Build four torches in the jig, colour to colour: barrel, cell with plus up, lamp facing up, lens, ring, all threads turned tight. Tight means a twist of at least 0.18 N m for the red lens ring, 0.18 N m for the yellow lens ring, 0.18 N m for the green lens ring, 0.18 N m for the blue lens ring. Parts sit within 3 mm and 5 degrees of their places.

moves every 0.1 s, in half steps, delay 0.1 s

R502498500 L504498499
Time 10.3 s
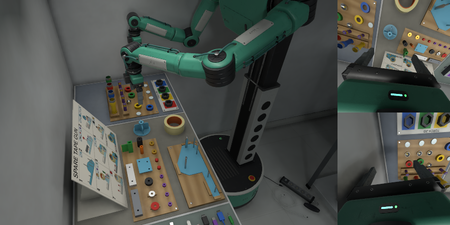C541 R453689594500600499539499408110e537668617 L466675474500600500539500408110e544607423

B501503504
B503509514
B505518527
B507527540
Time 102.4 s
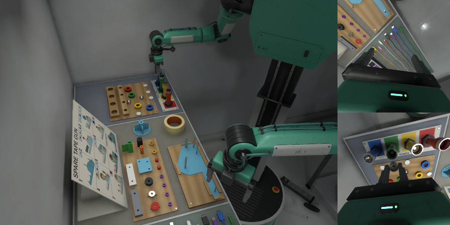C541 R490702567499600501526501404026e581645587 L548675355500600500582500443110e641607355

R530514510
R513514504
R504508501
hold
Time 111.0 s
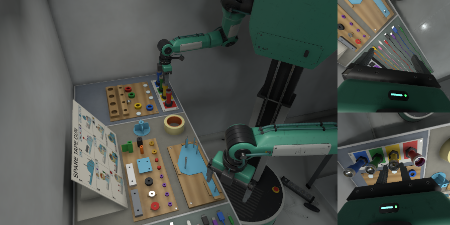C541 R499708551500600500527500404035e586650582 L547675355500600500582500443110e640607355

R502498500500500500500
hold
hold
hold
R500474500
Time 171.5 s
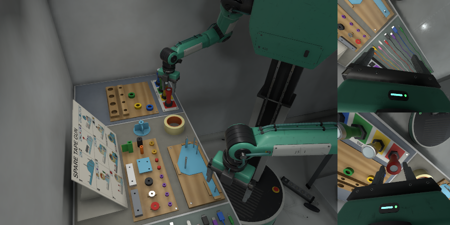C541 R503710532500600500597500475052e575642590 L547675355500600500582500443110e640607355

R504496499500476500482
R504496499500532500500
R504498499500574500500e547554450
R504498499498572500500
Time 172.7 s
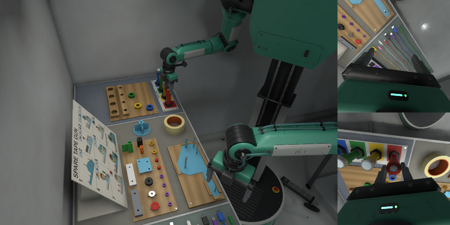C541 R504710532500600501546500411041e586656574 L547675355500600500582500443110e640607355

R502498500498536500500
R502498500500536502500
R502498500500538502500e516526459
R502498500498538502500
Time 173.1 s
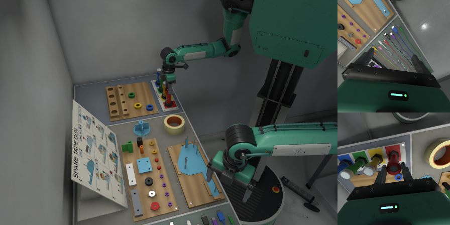C541 R504710532500600501519501402041e589660566 L547675355500600500582500443110e640607355

R502498500498536500500
R502498500498526500500
R502498502500492500500
hold
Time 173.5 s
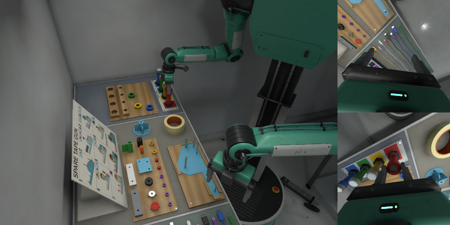C541 R504710532500600501507501400041e591662563 L547675355500600500582500443110e640607355

hold
hold
hold
R504498499500512502500
R504498497500526502500
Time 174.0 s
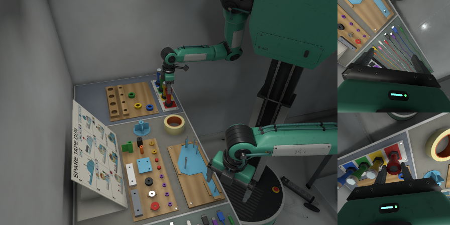C541 R504710532500600501508501400041e591662563 L547675355500600500582500443110e640607355

R502498498500526500500
R502498500500522500500
R502498500498518500500
R502498500498512500500
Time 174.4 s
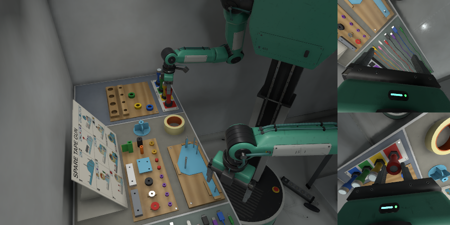C541 R504710532500600501491501400041e592665558 L547675355500600500582500443110e640607355

hold
R502498502500498500500
hold
hold
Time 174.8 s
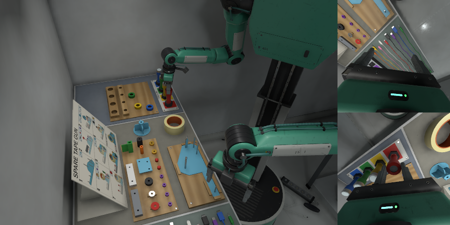C541 R504710532500600501490501400041e592665558 L547675355500600500582500443110e640607355

hold
hold
R502498500500500500511
hold
hold
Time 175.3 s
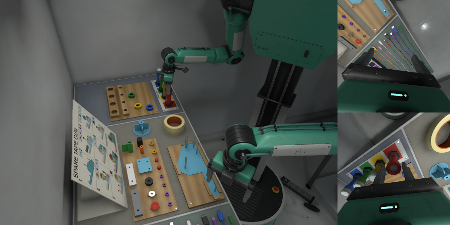C541 R504710532500600501490501401052e592665558 L547675355500600500582500443110e640607355

R502498502
R502486502500494500500
R502464502500478500500
R486460498500466500500
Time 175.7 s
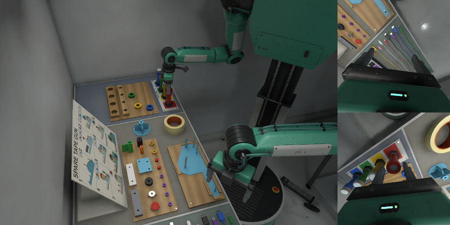C541 R504707532500600501498501400052e591663561 L547675355500600500582500443110e640607355

R452480493500464500500
R428508491500464500500
R417532488500462500500
R415546487500462500500
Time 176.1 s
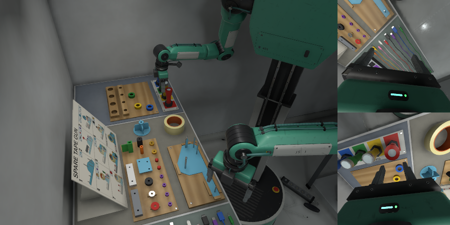C541 R487709530500600501530501404052e574662566 L547675355500600500582500443110e640607355

R415550489500464502500
R420548490498464502500
R421546488498464502500
R426544489500464502500
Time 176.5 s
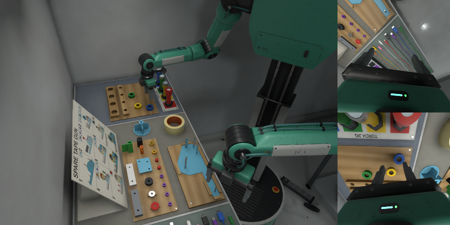C541 R469721527500600501555501417052e555661566 L547675355500600500582500443110e641607355

R438540491500462500500
R455532495500470500500
R473522498500486502500
R490514498
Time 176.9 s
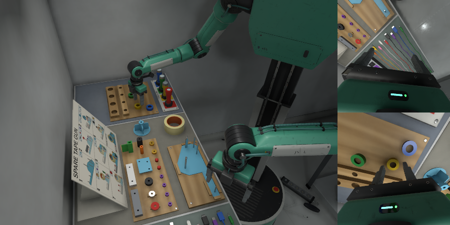C541 R460728526500600501569501427052e544659564 L547675355500600500582500443110e641607355

R498508500
hold
R502500500
hold
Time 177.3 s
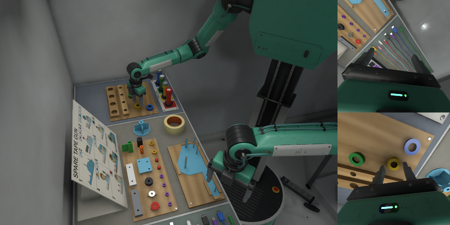C541 R459729526499600501569501427052e543659563 L547675355500600500582500443110e641607355

hold
hold
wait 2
R504496501
hold
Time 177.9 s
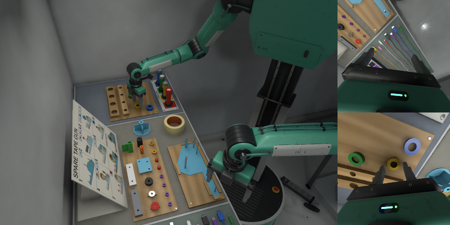C541 R459729526499600501569501427052e543659563 L547675355500600500582500443110e641607355

hold
R502514500
R502528500
R502526500
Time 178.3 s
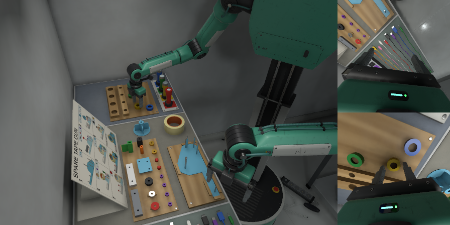C541 R459732526499600501569501427052e543660562 L547675355500600500582500443110e641607355

R502516500
R502506502
hold
hold
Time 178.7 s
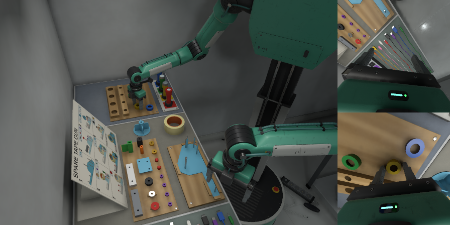C541 R459735526499600501569501427052e543660561 L547675355500600500582500443110e641607355

R502498500500500500485
hold
hold
hold
hold
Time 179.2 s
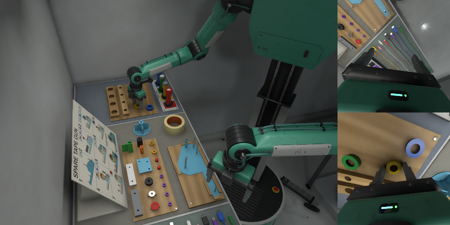C541 R459735526499600501569501427052e543660561 L547675355500600500582500443110e641607355

hold
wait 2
R504494501500498500493
R507472503500484500504
R511448504500468500500
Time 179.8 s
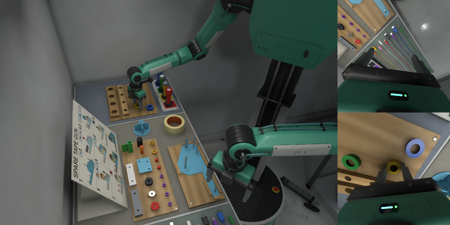C541 R460734526500600501570501429041e543659563 L547675355500600500582500443110e641607355

R526428514498462500500
R546418525498462500500
R560422535500462500500e537462567
R569434542500462498500
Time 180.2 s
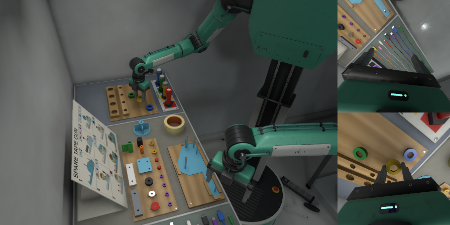C541 R466718530498600500587502451041e548651577 L547675355500600500582500443110e641607355

R578444547500462498500
R580452548500462498500
R581460550500462498500
R581466550500462498500
